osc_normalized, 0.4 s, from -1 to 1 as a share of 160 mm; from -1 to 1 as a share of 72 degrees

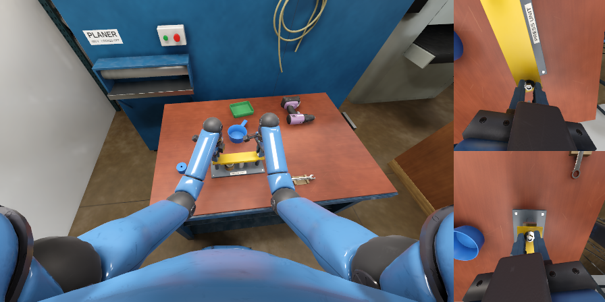R 590 -174 130, 0 0 -100, -95 -32 1, 20. L 563 56 130, -1 0 -100, -94 35 1, 20. Base. Head 0 55. Camera 103 0 845, 57 0 -82, 0 -100 0

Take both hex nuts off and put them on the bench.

[-0.002, 0.000, 0.001, 0.000, -0.004, -0.695, 0.57, 0.000, 0.000, 0.000, -0.007, 0.001, -0.696, 0.57, 0.000, 0.000, 0.000, 0.000, 0.000]
